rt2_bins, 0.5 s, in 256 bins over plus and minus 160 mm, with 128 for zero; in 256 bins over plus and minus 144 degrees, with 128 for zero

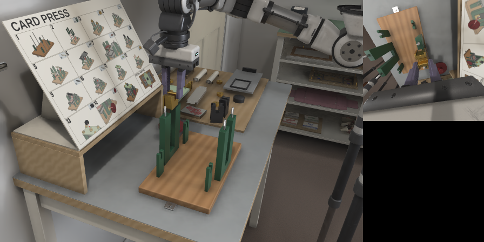R 650 374 203, 0 0 -100, 100 -3 0, 25. Base. Camera 357 1095 550, 30 -82 -48, -93 -37 4

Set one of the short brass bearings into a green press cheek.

0 128 128 119 128 128 128 230 128 128 128
